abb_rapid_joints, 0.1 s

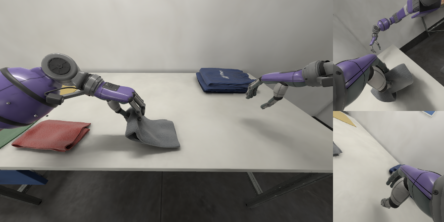R joints 148 80 -104 103 97 -52 -2, 555 -341 930, 13 6 -99, 90 42 14, 44, tips 15 17 124, 21 76 125, 4 76 126, -13 76 122. L joints 101 55 -55 104 120 -69 -49, 486 110 906, 0 -30 -95, 0 95 -30, 8, tips 15 -39 122, 21 -63 126, 4 -63 125, -13 -60 122. Torso joints 278. Base. Head 0 40. Camera 209 0 1169, 76 0 -64, 0 -100 0
T_ROB_R: MoveAbsJ [147.7,80.2,-103.5,103.5,97.1,-52.0,-2.1], vmax, fine, tool0;
T_ROB_R: g_MoveTo 43.7;
T_ROB_R: Set_thumb [15.1,17.4,124.5];
T_ROB_R: Set_index [21.3,76.0,125.4];
T_ROB_R: Set_middle [3.9,76.1,125.5];
T_ROB_R: Set_ring [-12.9,76.4,121.6];
T_ROB_L: MoveAbsJ [101.2,55.0,-54.6,103.7,119.5,-69.4,-48.7], vmax, fine, tool0;
T_ROB_L: g_MoveTo 8.4;
T_ROB_L: Set_thumb [15.0,-39.4,121.8];
T_ROB_L: Set_index [20.7,-63.1,125.7];
T_ROB_L: Set_middle [3.8,-62.7,125.1];
T_ROB_L: Set_ring [-13.0,-59.5,122.2];
Set_torso [278.2];
Set_base [0.0,0.0,0.0];
Set_head [0.0,40.1];

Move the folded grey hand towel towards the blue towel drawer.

T_ROB_R: MoveAbsJ [147.7,80.2,-103.5,103.5,97.0,-52.1,-2.0], vmax, fine, tool0;
T_ROB_R: g_MoveTo 43.9;
T_ROB_R: Set_thumb [15.4,17.8,124.5];
T_ROB_R: Set_index [21.3,75.6,125.3];
T_ROB_R: Set_middle [3.9,75.7,125.5];
T_ROB_R: Set_ring [-12.9,76.1,121.6];
T_ROB_L: MoveAbsJ [99.5,57.7,-54.9,102.6,122.7,-68.9,-53.6], vmax, fine, tool0;
T_ROB_L: g_MoveTo 0.0;
T_ROB_L: Set_thumb [17.6,-53.9,116.0];
T_ROB_L: Set_index [20.4,-49.6,121.2];
T_ROB_L: Set_middle [4.1,-56.6,122.5];
T_ROB_L: Set_ring [-12.6,-57.8,121.9];
Set_base [0.0,-0.2,0.0];
